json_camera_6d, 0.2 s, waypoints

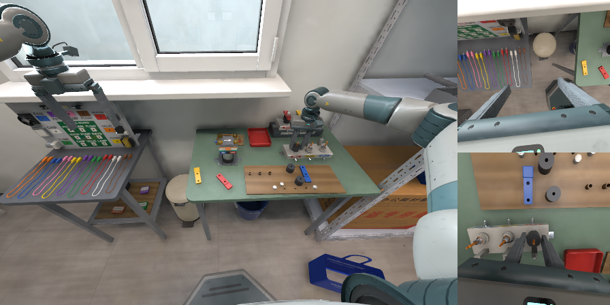R 345 -30 779, 0 71 70, -99 -11 11, 41. L -460 -97 520, 0 71 71, 99 -8 9, 128. Base. Camera 592, 0 -71 -71
{"right": {"position": [0.345, -0.030, 0.779], "rotation": [-0.154, 0.696, -0.701, -0.988, -0.109, 0.110], "gripper": 0.041}, "left": {"position": [-0.460, -0.097, 0.520], "rotation": [-0.120, -0.701, 0.703, 0.993, -0.084, 0.085], "gripper": 0.128}, "base": [0.000, 0.000, 0.000]}

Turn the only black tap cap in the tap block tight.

{"right": {"position": [0.345, -0.030, 0.779], "rotation": [0.184, 0.692, -0.698, -0.983, 0.131, -0.130], "gripper": 0.041}, "left": {"position": [-0.460, -0.097, 0.520], "rotation": [-0.120, -0.701, 0.703, 0.993, -0.084, 0.085], "gripper": 0.128}, "base": [0.000, 0.000, 0.000]}
